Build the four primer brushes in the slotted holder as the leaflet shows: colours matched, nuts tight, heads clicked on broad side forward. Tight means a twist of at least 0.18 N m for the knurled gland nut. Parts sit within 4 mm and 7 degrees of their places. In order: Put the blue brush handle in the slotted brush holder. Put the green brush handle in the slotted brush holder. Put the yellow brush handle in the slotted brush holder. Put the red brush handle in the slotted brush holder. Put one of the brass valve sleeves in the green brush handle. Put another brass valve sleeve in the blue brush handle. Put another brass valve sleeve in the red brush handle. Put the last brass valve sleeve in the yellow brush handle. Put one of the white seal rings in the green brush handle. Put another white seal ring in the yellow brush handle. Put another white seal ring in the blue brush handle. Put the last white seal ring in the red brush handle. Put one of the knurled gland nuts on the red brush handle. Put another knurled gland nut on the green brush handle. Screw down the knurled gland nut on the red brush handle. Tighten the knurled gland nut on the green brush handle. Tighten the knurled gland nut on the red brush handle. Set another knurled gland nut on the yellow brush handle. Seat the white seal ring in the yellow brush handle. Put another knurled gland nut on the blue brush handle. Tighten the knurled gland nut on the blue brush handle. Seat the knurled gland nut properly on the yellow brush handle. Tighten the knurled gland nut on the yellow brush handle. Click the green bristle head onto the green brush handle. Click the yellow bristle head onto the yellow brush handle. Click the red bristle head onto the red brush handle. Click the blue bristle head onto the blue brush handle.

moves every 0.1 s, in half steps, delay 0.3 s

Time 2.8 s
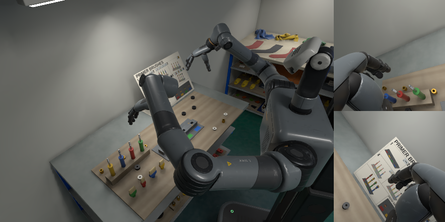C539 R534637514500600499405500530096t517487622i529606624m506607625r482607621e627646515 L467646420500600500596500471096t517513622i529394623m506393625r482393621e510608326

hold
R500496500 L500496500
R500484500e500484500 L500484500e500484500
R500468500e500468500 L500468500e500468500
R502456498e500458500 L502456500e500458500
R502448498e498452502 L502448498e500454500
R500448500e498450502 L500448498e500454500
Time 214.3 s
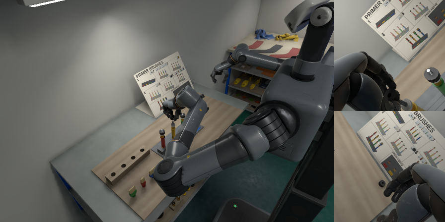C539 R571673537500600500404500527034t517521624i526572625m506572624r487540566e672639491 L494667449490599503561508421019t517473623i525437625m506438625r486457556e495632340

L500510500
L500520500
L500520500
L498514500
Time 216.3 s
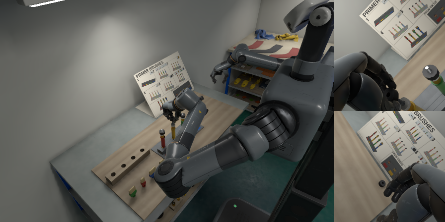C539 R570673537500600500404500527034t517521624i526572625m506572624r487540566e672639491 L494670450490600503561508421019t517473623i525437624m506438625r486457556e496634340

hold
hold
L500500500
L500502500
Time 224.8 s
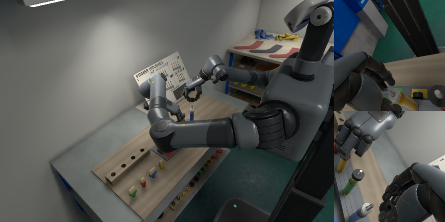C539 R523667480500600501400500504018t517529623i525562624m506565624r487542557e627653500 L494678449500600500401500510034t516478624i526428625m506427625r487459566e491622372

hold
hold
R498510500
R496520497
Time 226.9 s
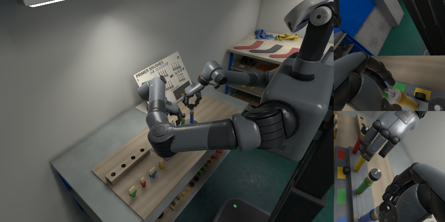C539 R522674478500600500404500471018t517529623i525562624m506565624r486543556e629650503 L494679450500600499404499471034t516478624i526428625m506427625r487459566e489622359

R500500500498420500500 L502500498502402498500
R500498500498422500500 L504500499502408498500e516510442
R500498500500422498500 L504498501502408500500e529558459
R500500500500420498500 L502498502502402500500
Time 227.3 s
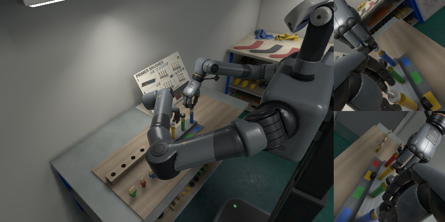C539 R522674478500600500438500421018t517529623i525562624m506565624r486543556e619645507 L494679449499600499450498413034t516478624i526428625m506427625r487459566e491620341

R500500502500418498500 L500498502502400500500
R500500500500418498500e431462501 L499498504502400502500
R500500500500418498500e433434509 L499498504502398502500
R500498502500420500500e437420510 L499498504500402502500
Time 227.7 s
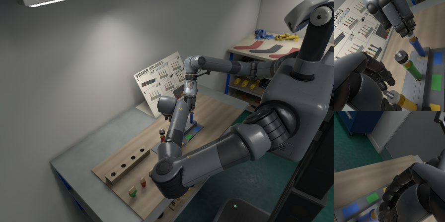C539 R522674478500600500493500400018t517529623i525562624m506565624r486543556e605640507 L494679449500600499519499402034t516478624i526428625m506427625r487459566e496632336

R500498502500446500500e458440506 L500498502500432502500
L500500500500472502500
L502500500
hold
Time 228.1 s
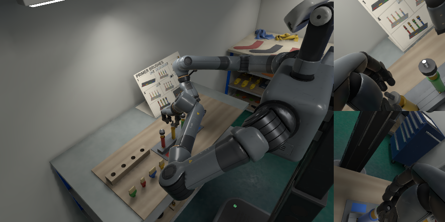C539 R522673478500600500551500414018t517529623i525562624m506565624r486543556e593626508 L494678450501600500579500438034t516478624i526428625m506427625r487459566e500643346

hold
R500500500500500500500
Lt500495500i499505500m500505500
Lt500490500i499506500m500510500
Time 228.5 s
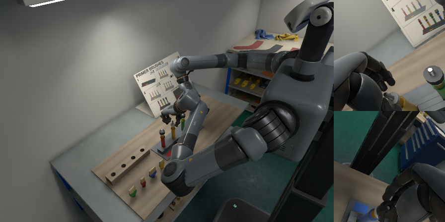C539 R522674478500600500553500415018t517529623i525562624m506565624r486543556e592625508 L494678450500600500582500443034t516478624i526428625m506427625r487459566e500644347

Lt500490500i499506500m500511500
Lt500495500i499506500m500505500
Lt500499500i500502500
Lt501495499i500503499m500502499
Lt501490497i500504498m500505498r500500497
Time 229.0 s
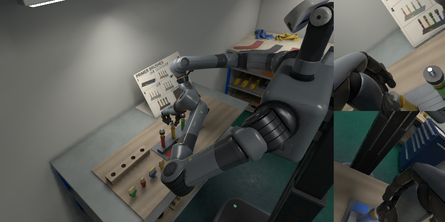C539 R522674478500600500554500416018t517529623i525562624m506565624r486543556e592625508 L494678450500600500582500443020t516471624i525433625m506436625r487459566e500644347

Lt501488496i500506498m500506497
Lt500495498i500502499m500504498r500500497
Lt500498499i500501500r500500497
R500504502 Lt500499500r500500497
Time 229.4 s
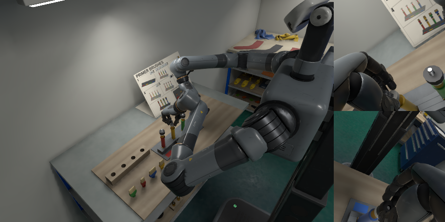C539 R522674478500600500554500416018t517529623i525562624m506565624r486543556e592625508 L494678450500600500582500443012t517467623i525438624m506438624r487459565e500644347

R501518504e501490504 Lt500498500i500501500m500502500
R503526505500516500500e514488511 L498504498500514500500t501497500m500502500r500499498
R501514504500558500500e547496521 L500504498500552500500t501496499i500502500m500503499r500499498
R502506500500594500500e581518524 L502506498500582500500t501495499i500502500m500504499
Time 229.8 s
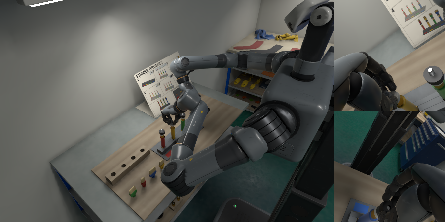C539 R522674478500600500554500416018t517529623i525562624m506565624r486543556e592625509 L494678450500600500582500443007t517463622i525440623m506440623r487459561e500644347

R502506498500608500500 L502506498500594500500r500499498
R500506500500610502500 L500506500500596498500t500497499m500503499r500499498
R498506502498612502500 L498506500500596498500t499499500i500500499m500502499
R498508502498610502500 L498506500500594498500t499501500i500499500m500501499
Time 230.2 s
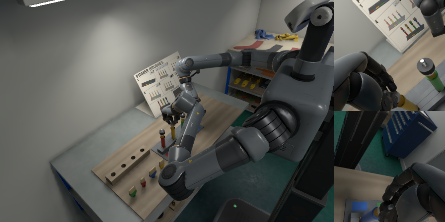C539 R523676478500600501508501400018t517529623i525562624m506565624r486543556e606626513 L494678449499600500551500414005t518462622i525441624m506440624r487458559e497635338

R498508500500604502500 L498506498500592498500t499502501e483468523
R498506498500600502500e561528490 L498506500500590498500t499502500i500498501r500500501
R498506498498602502500e548562475 L498506502500590498500t499500500i500500501
R498504500498606502500 L498506502500592498500t499499500i500501500
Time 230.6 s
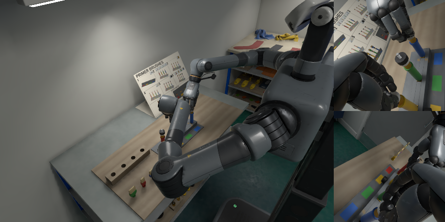C539 R523676479501600501440501420018t517529623i525562624m506565624r486543556e621626515 L495678449499600499491499400005t519463622i525441623m506440624r486458557e493625337

R498504500500608502500 L500506500500594498500t499497499m500503499r500500499
R496504499502610502500 L502506500500596498500
R498504500502612502500 L500506500498598498500t499498499m500502499
R500504502500612502500t502509498i500496499m500496499 L500506500498598500500
